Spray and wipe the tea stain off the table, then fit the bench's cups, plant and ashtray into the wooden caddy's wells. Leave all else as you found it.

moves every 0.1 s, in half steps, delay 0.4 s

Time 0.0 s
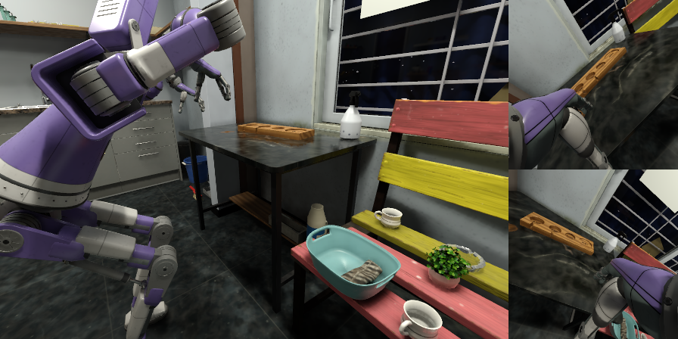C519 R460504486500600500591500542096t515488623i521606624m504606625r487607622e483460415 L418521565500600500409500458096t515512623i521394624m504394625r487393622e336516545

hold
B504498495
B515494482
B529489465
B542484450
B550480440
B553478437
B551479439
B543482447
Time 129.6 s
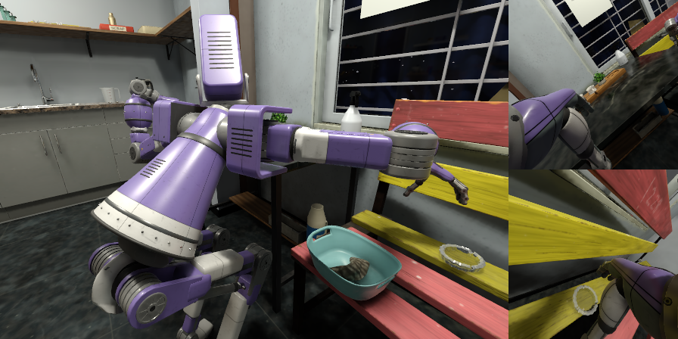C519 R645588424502600498592498461096t515475616i521619616m504620618r487620614e579532371 L409529543531594515416535459088t515505625i521402626m504402625r488401622e374561505

R531542456502518498500
R516526475500510500500
hold
hold
hold
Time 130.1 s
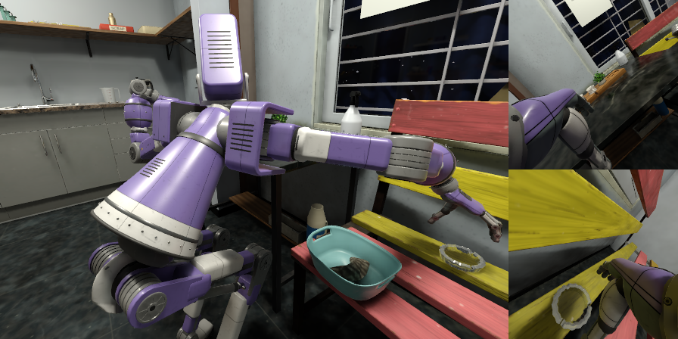C519 R658606407502600499580498440096t515475616i521619616m504620618r487620614e581535375 L409529543531594515416535459088t515505625i521402626m504402625r488401622e374561504

hold
hold
hold
hold
hold
R500500502
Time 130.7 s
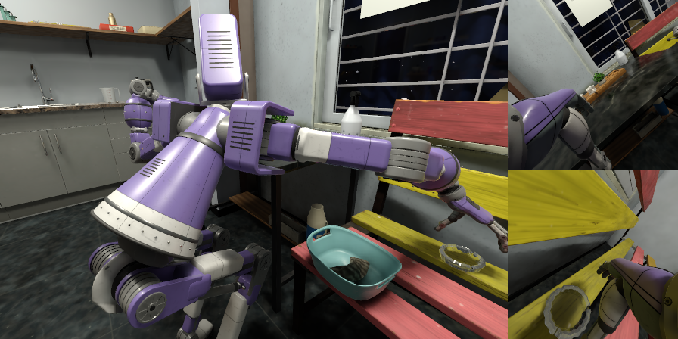C519 R660609404502600499577498437096t515475616i521619616m504620618r487620614e581537377 L409529543531594515416535459088t515505625i521402626m504402625r488401622e374561504

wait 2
R511528513
R520556524
R518570523
R511566515
R506562506
R502554502
R500532500
hold
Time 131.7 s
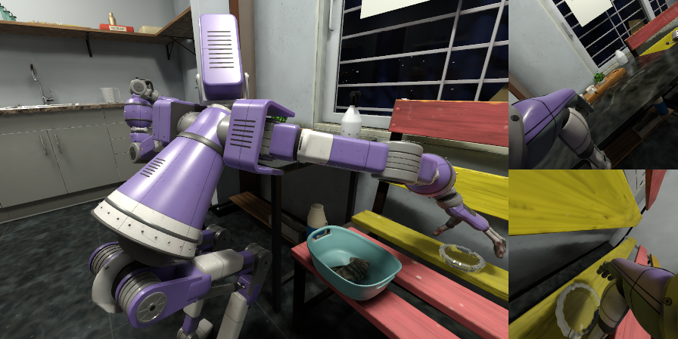C519 R663618407502600499577498437096t515475616i521619616m504620618r487620614e583542386 L409530543531594515416534459088t515505625i521402626m504402625r488401622e374561504

R500500500
Rt500502501i500498501m500496502r500497502
Rt500505503i500496503m500494504r500495503
Rr500495503
Ri500496503m500495503r500495503
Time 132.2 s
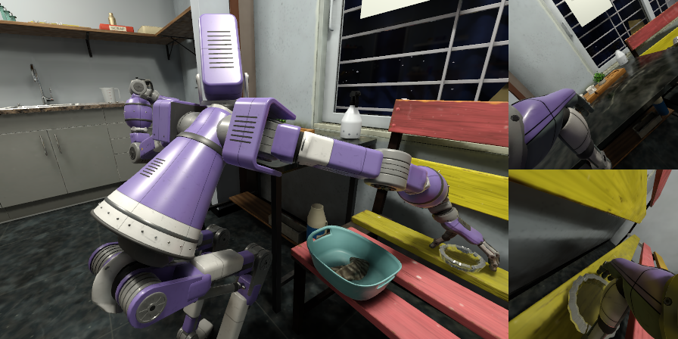C519 R663629408502600499577498437096t515475616i521619616m504620618r487620614e583548392 L409529543531594515416535459088t515505625i521402626m504402625r488401622e374561504

Rt500502501i500495503m500494503r500496503
Rt500502501i500495503m500494503r500496503
Rt500502501i500495503m500495503r500495503
Rt500502502i500495503m500495502r500494502
Rt500504503i500497502m500495501r500494501
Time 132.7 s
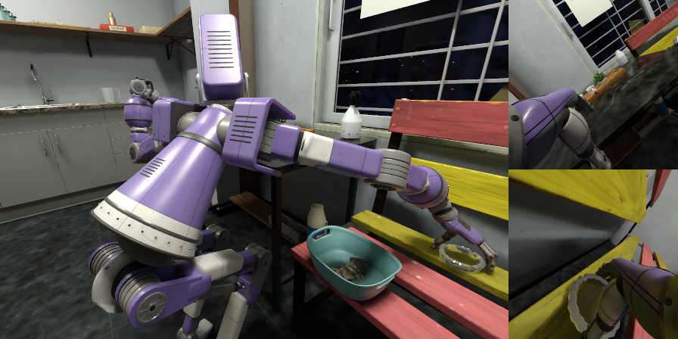C519 R663630408502600499577498437096t515480619i521614619m504613622r488613618e583548392 L409529543531594515416535459088t515505625i521402626m504402625r488401622e374561504

Rt500505503i500499500m500495500r500495501
Rt500508503m500501500r500494500
Rt500511503i500493502m500499500r500496500
Rt501525506i500486505m500494501r500497501
Rt501538505i500478505m500489501r500494501
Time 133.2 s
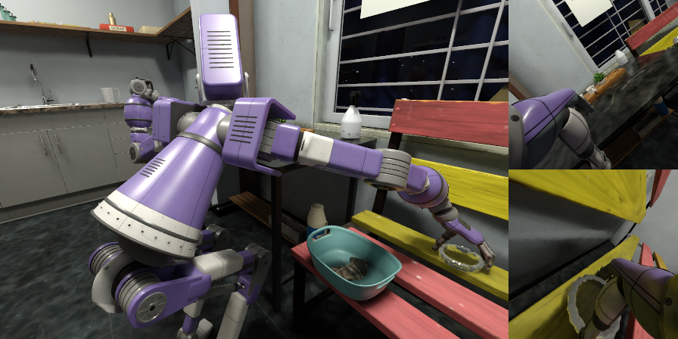C519 R663629408502600499577498437096t515483621i521609623m504605625r488605621e583548392 L409529543531594515416535459088t515505625i521402626m504402625r488401622e374561504

Rt501542505i499478505m500489501
Ri499478505m500489501
Rr501493501
Rm501488501
Rt500540504
R500502502
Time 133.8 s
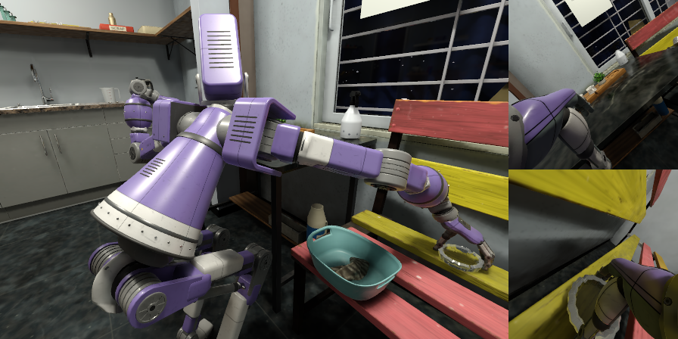C519 R663629408502600499577498437096t515486622i521607624m504604626r487603621e583548392 L409529543531594515416535459088t515505625i521402626m504402625r488401622e374561504

R500492502
R500476502
R500450500
R498426504500498500500t499539504r501492502
R487410519500490500500
R473408538500484500500
R464414550500480500500
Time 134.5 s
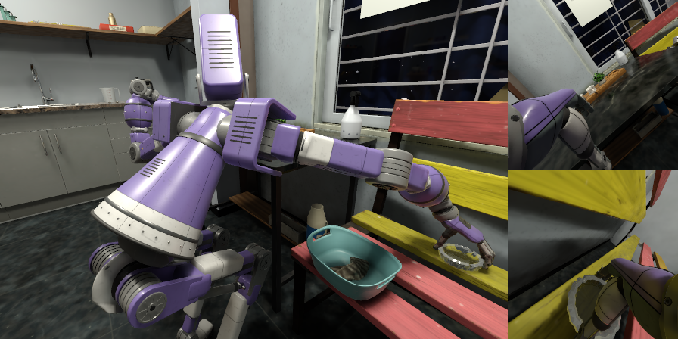C519 R663627409502600499577498437096t516486622i521607624m504604626r487603621e583547391 L409529543531594515416534459088t515505625i521402626m504402625r488401622e374561504

R458418557500476502500t498539504r501494501
R456420561500474502500
R458422561500474502500
R457420563500474500500
R457420563500474500500e502476500
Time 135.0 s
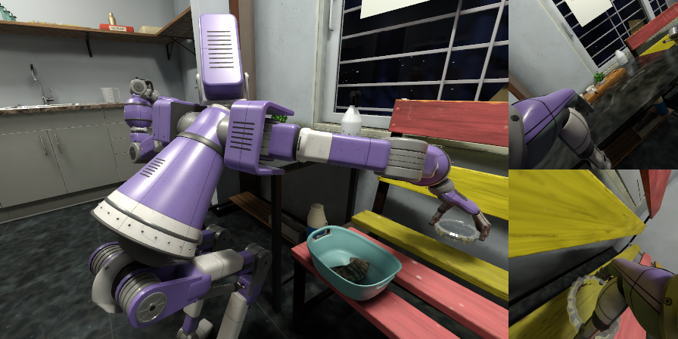C519 R658605416503600500584498445096t515486622i521607624m504604626r487602622e582537380 L409529543531594515416534459088t515505625i521402626m504402625r488401622e374561504

R455420563500474502500
R455420563500476502500
R457420563500474502500
R458420561500474502500
R458422559500476500500
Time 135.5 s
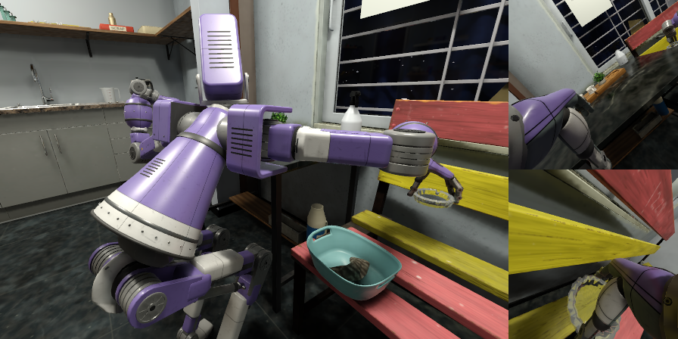C519 R646584432503600500594497467096t515486622i521607624m504604626r487603622e581531376 L409530543531594515416534459088t515505625i521402626m504402625r488401622e374561504

R456424561500476500500
R455424565500474500500
R453428567502474502500
R449434571502472502500e509470545
R449442575500472500500e507470549
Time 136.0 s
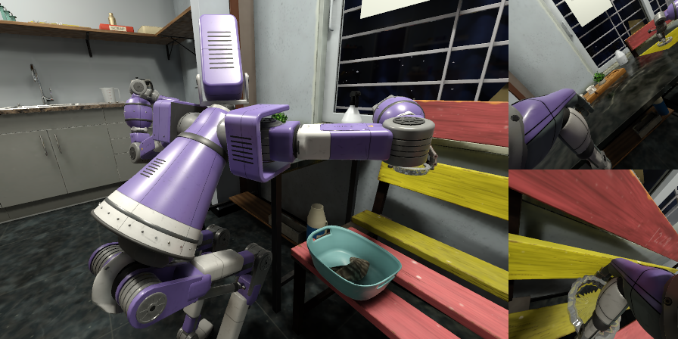C519 R634562449502600500600498491096t515486622i521607624m504604626r487603622e583526380 L409529543531594515416534459088t515505625i521402626m504402625r488401622e374561504

R444448578500472500500e506472555
R442458582500472500500e504476558
R442470584500474500500e504478560
R440476586500474500500
R438484586500474500500
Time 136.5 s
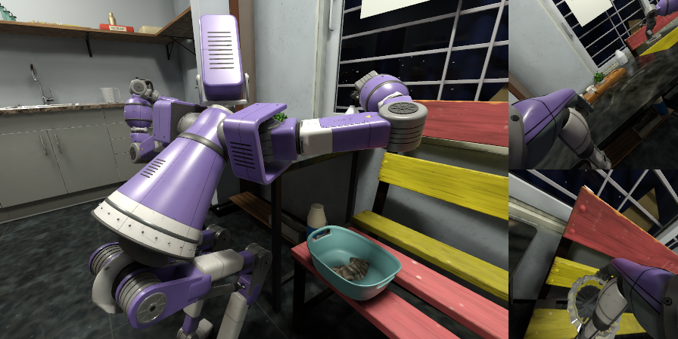C519 R620544468502600501599498516096t515486622i521607624m504604626r487603622e585520391 L409529543531594515416534459088t515505625i521402626m504402625r488401622e374561505

R436490588502472500500t499538504i498478505r501493501
R438496586502474500500
R440498586500474500500
R437498590500474500500
R435498590500474500500
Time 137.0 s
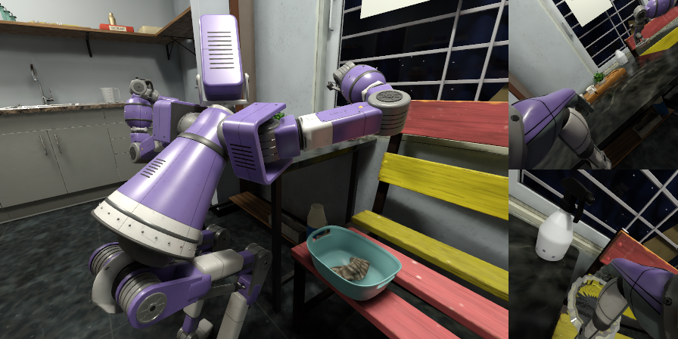C519 R604537491501600501591498541096t515486622i521607624m504604626r487603622e585514409 L409529543531594515416534459088t515505625i521402626m504402625r488401622e374561504

R438498588500474500500
R438496588502474500500
R438496586502476500500
R436498588502474500500
R435498590502474500500
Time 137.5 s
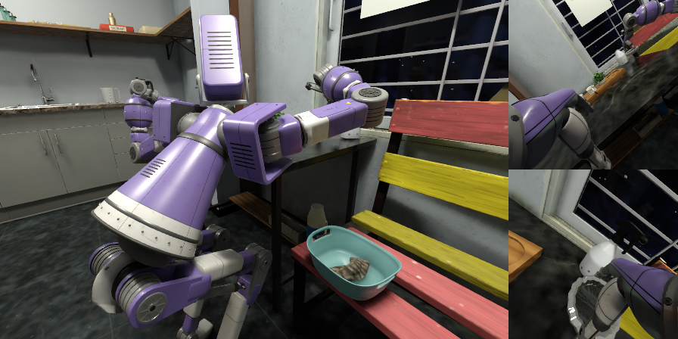C519 R586536515501600501578499562096t515486622i521607624m504604626r487602622e581512428 L409530543531594515416534459088t515505625i521402626m504402625r488401622e374561504

R438498586500474500500
R440506584500476500500
R440516584502476500500
R451524571502480500500
R460524555502484498500
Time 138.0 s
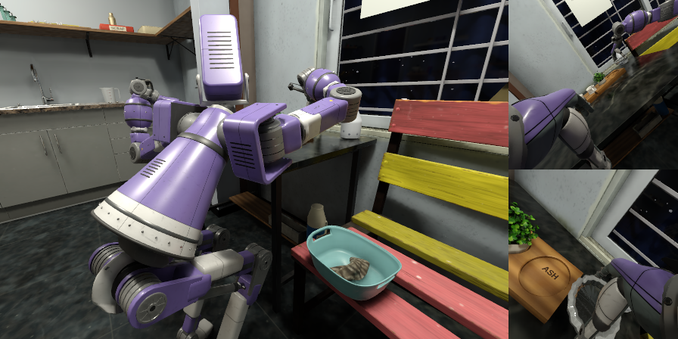C519 R568536539500600502561499579096t515486622i521607624m504604626r487602622e571511448 L409530543531594515416534459088t515505625i521402626m504402625r488401622e374561504

R478516532502490498500
Ri498479505m501488501r501492502
hold
hold
R500498500r501494501
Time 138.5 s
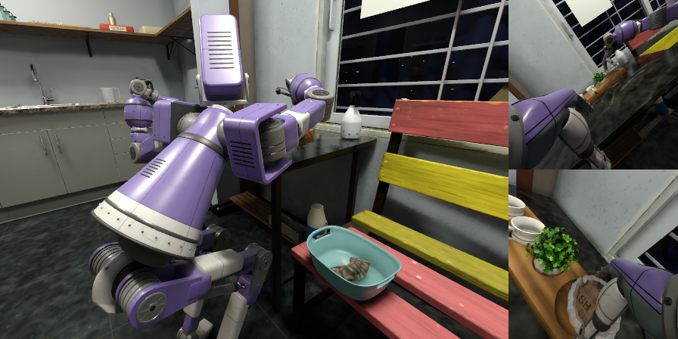C519 R554541559499600501543499590096t515486622i521607624m504604626r487602622e556513464 L409530543531594515416534459088t515505625i521402626m504402625r488401622e374561504

hold
hold
R498508500
R498520500
R498528500
R500526500
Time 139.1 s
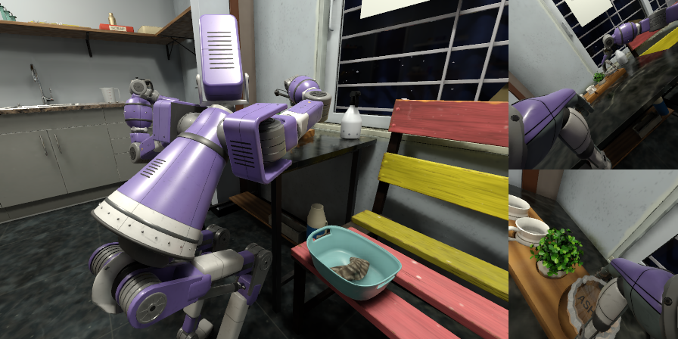C519 R553542560500600502542498591096t515485622i521606624m504603626r487602622e555514465 L409530543531594515416535459088t515505625i521402626m504402625r488401622e374561504

R500514500
hold
hold
R502508498t500529505i498485504m501492501r501495501
Rt500509503i499495502m500497501r500498500
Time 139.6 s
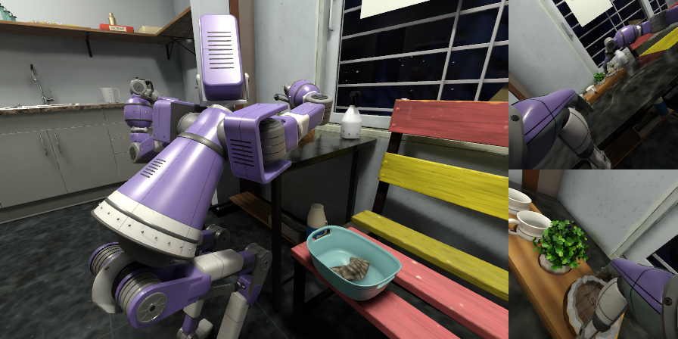C519 R553547561500600503542497591096t515485622i521606624m504603626r487602622e556516465 L409529543531594515416535459088t515505625i521402626m504402625r488401622e374561504

Rt500499500i500501500m500501500r500501500
Ri500502499r500502500
Rt500501500i500503499m500502500r500503500
Rt500500499i500505498m499503499r500503500
Rt500497499i500507496m499507497r500506498
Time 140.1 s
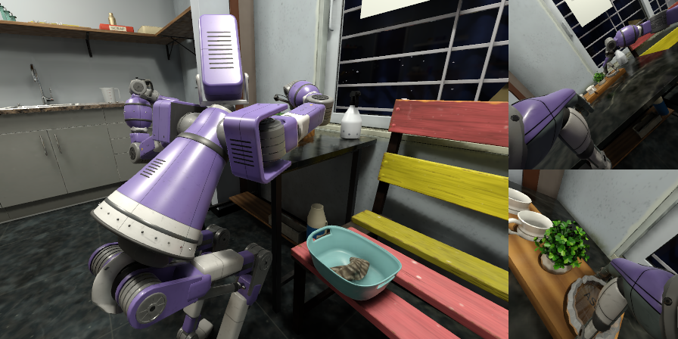C519 R553547561500600504542496591096t515483621i521606624m504603626r487602622e557517464 L409529543531594515416535459088t515505625i521402626m504402625r488401622e374561504

Rt500492495i500510493m499511494r500510495
Rt500492494m500513492r500509495
Rt500496497i500504497r500506496
Rt500503501i500499500m501501499
Rm500497502
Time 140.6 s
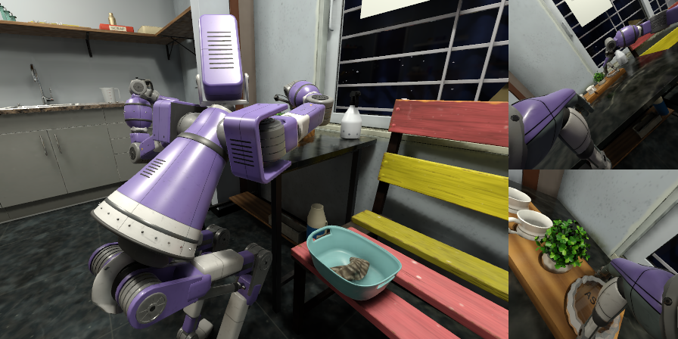C519 R553548560500600503542497591096t515480620i521611622m504609624r487608621e557517464 L409530543531594515416535459088t515505625i521402626m504402625r488401622e374561504

Rt500503501
hold
R500494500
R500470500
R500444498
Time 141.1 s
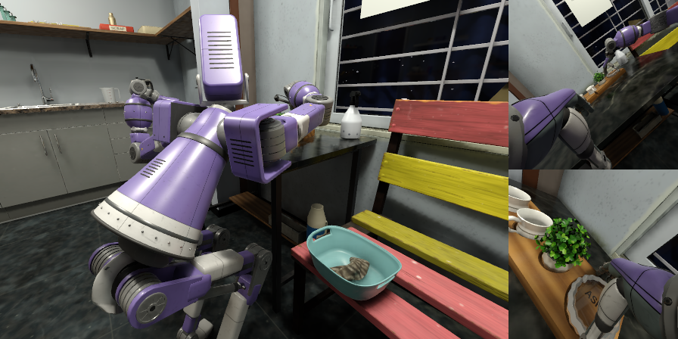C519 R553548560500600502542498591096t515477617i521615618m504617619r487616616e557517465 L409529543531594515416535459088t515505625i521402626m504402625r488401622e374561504

R507424488
R518420475
R531426458
R540436445
R536450448
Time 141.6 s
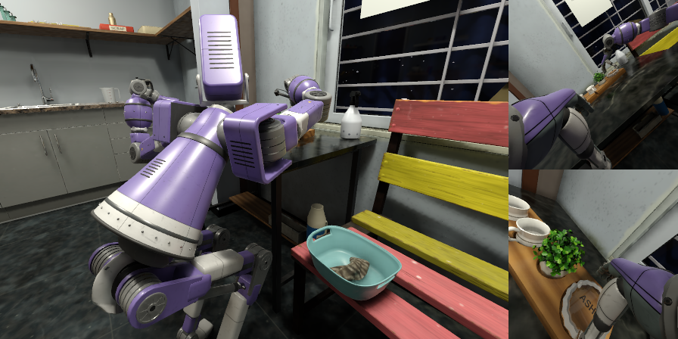C519 R553540560500600502542498591096t515478618i521615618m504616619r487616616e555514465 L409529543531594515416535459088t515505625i521402626m504402625r488401622e374561504

R529460458
R516476477
hold
R500500500
hold
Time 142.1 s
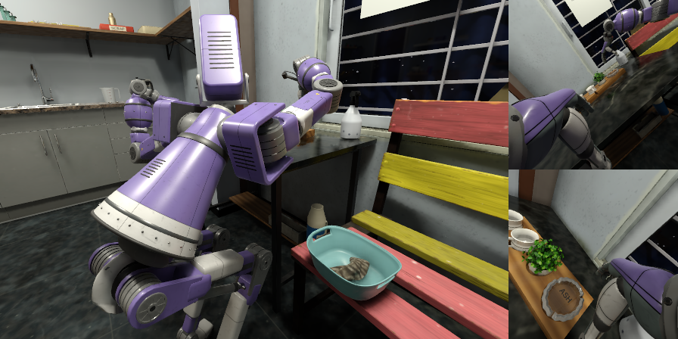C519 R561523548500600502542498591096t515478618i521615618m504616619r487616616e561505457 L409529543531594515416535459088t515505625i521402626m504402625r488401622e374561504

hold
hold
hold
hold
hold
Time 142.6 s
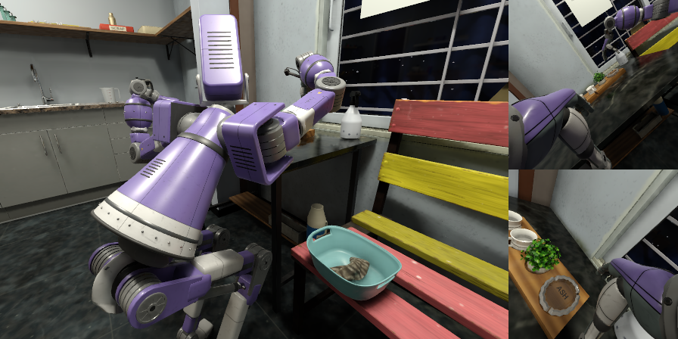C519 R563521546500600502542498591096t515478618i521615618m504616619r487616616e562504455 L409529543531594515416535459088t515505625i521402626m504402625r488401622e374561504

hold
hold
hold
hold
hold
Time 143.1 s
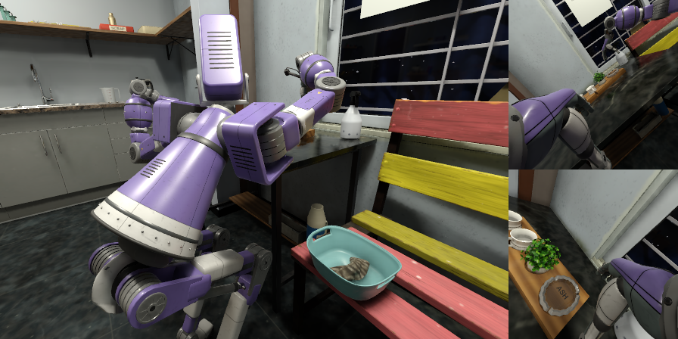C519 R563521546500600502542498591096t515478618i521615618m504616619r487616616e562504455 L409529543531594515416535459088t515505625i521402626m504402625r488401622e374561504

done
